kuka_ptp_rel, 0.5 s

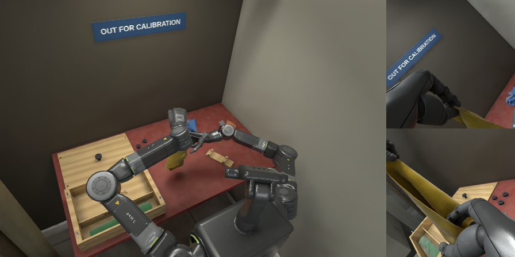R joints 67 52 -67 94 141 -41 13, 481 -76 1105, -40 88 -26, 91 42 0, 28, tips 15 25 125, 24 68 126, 6 69 125, -10 40 66, -21 39 59. L joints 110 26 -79 109 46 -70 62, 517 -29 1277, 58 -14 -81, -71 41 -58, 0, tips 14 -38 126, 24 -47 125, 8 -50 126, -10 -43 56, -22 -41 51. Torso joints 325. Base. Camera -194 369 2026, 60 -40 -69, -49 -87 9

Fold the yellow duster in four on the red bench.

R: PTP_REL {A1 -4.94, A2 -2.37, A3 1.37, A4 -3.66, A5 0.05, A6 -0.71, A7 -5.33}
R: GRIP(28.8)
L: GRIP(0.4)
